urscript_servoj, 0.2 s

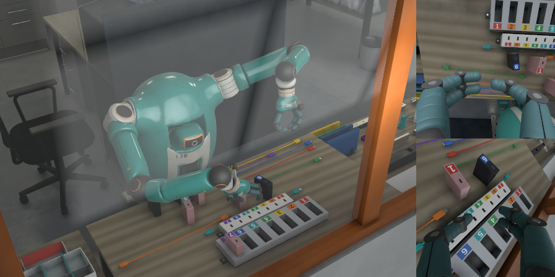R joints 77 28 -31 75 91 -94 -3, 515 21 129, -18 60 -78, 59 70 40, 45, tips 0 -32 146, 12 31 147, -12 31 147. L joints 113 91 -73 119 -70 93 -36, 399 283 246, 15 0 -99, 0 -100 0, 14, tips 0 16 130, 12 -15 131, -12 -15 131. Torso joints 467. Base. Camera 1554 -736 1233, -72 42 -55, 52 85 -4
servoj([1.3424, 0.4905, -0.5453, 1.3037, 1.5845, -1.6415, -0.0464]) # right
rq_move(163) # right
set_thumb([0.000, -0.032, 0.146]) # right
set_index([0.012, 0.031, 0.147]) # right
set_middle([-0.012, 0.031, 0.147]) # right
servoj([1.9667, 1.5887, -1.2808, 2.0772, -1.2257, 1.6299, -0.6202]) # left
rq_move(226) # left
set_thumb([0.000, 0.016, 0.130]) # left
set_index([0.012, -0.015, 0.131]) # left
set_middle([-0.012, -0.015, 0.131]) # left
set_torso([0.467])
set_base([0.000, 0.000, 0.0000])

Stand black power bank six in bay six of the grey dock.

servoj([1.3902, 0.4636, -0.6123, 1.3662, 1.5188, -1.6585, -0.0573]) # right
set_base([0.000, 0.000, 0.0001])
